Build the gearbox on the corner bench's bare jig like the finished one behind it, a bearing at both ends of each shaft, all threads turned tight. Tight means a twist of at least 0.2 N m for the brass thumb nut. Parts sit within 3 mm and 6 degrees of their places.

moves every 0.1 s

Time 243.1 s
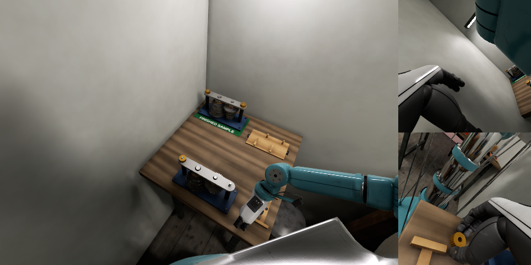C549 R540673298500600500421500439026t515525624i524566625m506566626e606586283 L405555234509584553479554418096t515512623i521394624m504394625e414593174 E484550

Rt500504500i500495500m500495500
Rt500499500i499500500m500494500
Ri500501500m500494500
Rt501507499i499496499m500498499
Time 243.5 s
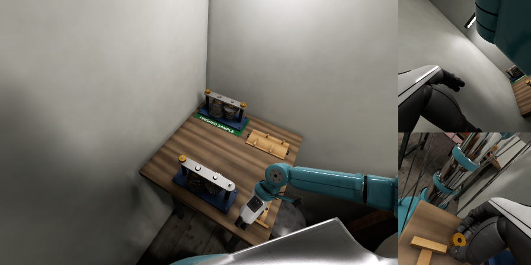C549 R540673298500600500421500439021t515525625i524564626m506560626e606586283 L405555234509584553479554418096t515512623i521394624m504394625e414593174 E484550

Rt501514497i499493499m500497498
Rt501513497i499494499m500498498
hold
Rt501513496i499493497m500495497
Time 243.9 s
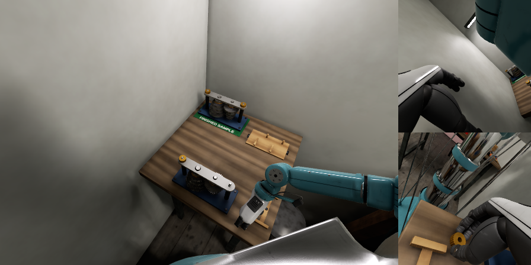C549 R540673298500600500421500439018t515528624i524563626m506561626e606586283 L405555234509584553479554418096t515512623i521394624m504394625e414593174 E484550

Rt501514496i499492497m500494497
R500500500
hold
R500499500
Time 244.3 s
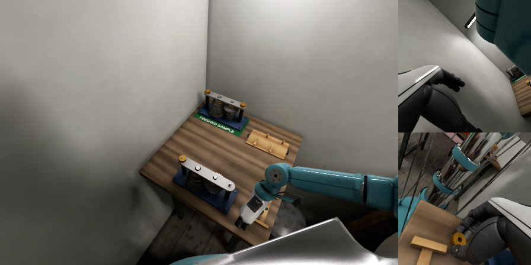C549 R540673298500600500421500439018t515528624i524562625m507561625e606586283 L405555234509584553479554418096t515512623i521394624m504394625e414593174 E484550

hold
hold
R500498500
R499489501
R498478502
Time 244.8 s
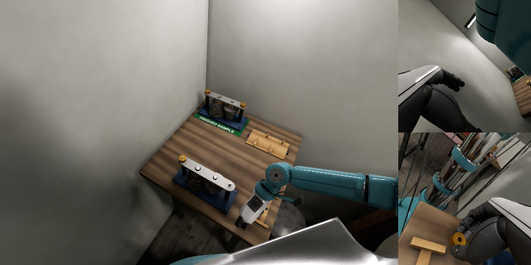C549 R540671298500600500421500439018t515528624i524562625m507561625e607585283 L405555234509584553479554418096t515512623i521394624m504394625e414593174 E484550

R496465505
R493456509t502515496
R490453512t503517495i498491497m499493497
R489453514t503519495i498490497m499492497
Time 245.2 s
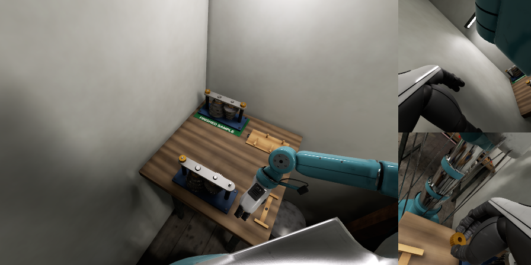C549 R538654302500600500421500439018t515529624i524562625m506561625e610578286 L405555234509584553479554418096t515512623i521394624m504394625e414593174 E484550

R487454516t503520494
R484457519i499489497
R480468525m500492496
R476480530e477505523
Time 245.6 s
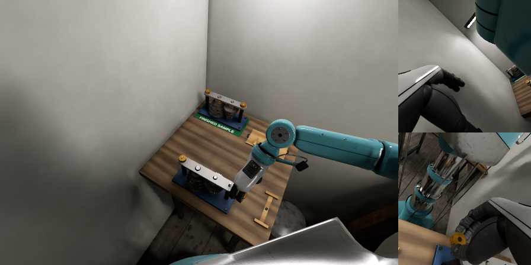C549 R531636310500600500421500439017t515529624i524563626m506560625e608576293 L405555234509584554479554418096t515512623i521394624m504394625e414593174 E484550

R479495526
R486506518
R493507508
R498503502t502513496i498492497m500495498
